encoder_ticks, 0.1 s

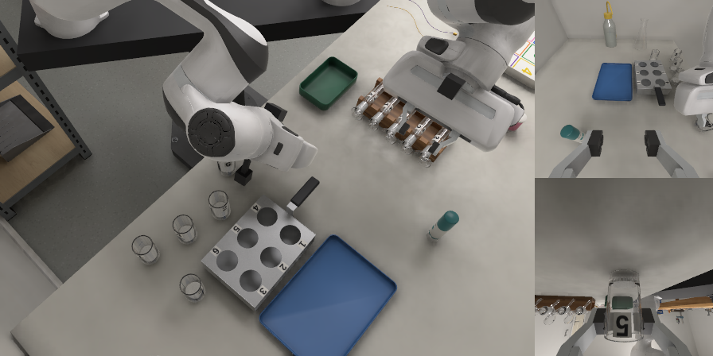R joints 3 51 38 91 10 55 -111, 562 87 849, -45 43 -79, -69 -73 -1, 35. L joints -3 15 2 122 96 43 51, 698 293 991, 57 -67 -47, -76 -65 0, 45. Camera 1028 -18 1589, -44 8 -89, 17 99 1
2079,2633,2485,3084,2157,2679,783,35,2013,2216,2074,3431,3145,2535,2629,45

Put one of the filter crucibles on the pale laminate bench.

2083,2644,2480,3085,2153,2665,780,27,2013,2217,2074,3430,3145,2536,2629,45
